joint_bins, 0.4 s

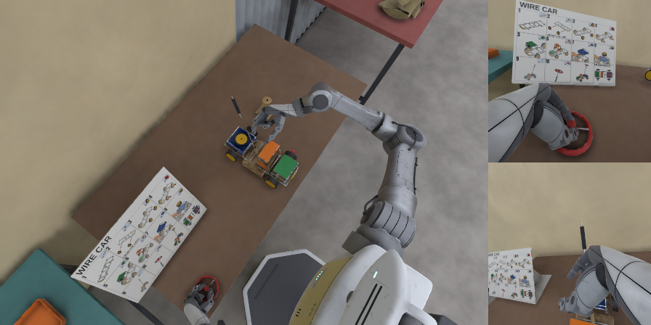R joints 1 68 6 104 -74 54 -160, 523 -343 273, -1 77 -64, 100 1 0, 24, tips 14 23 134, 17 79 136, 7 47 80, -11 43 71. L joints -12 57 -23 128 -150 32 -109, 386 180 18, 12 -66 -74, -99 -16 -1, 4, tips 16 -35 133, 17 -64 135, 7 -47 74, -11 -44 65. Torso joints 690. Base. Camera 298 92 1204, 21 -31 -93, -81 -59 1

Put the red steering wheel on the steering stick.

128 128 128 128 128 128 128 57 128 128 128 128 128 128 128 128 128 128 128 128 128 129 129 130 129 130 129 0 128 128 128 128 128 128 128 128 125 128 127 126 128 128 128 128
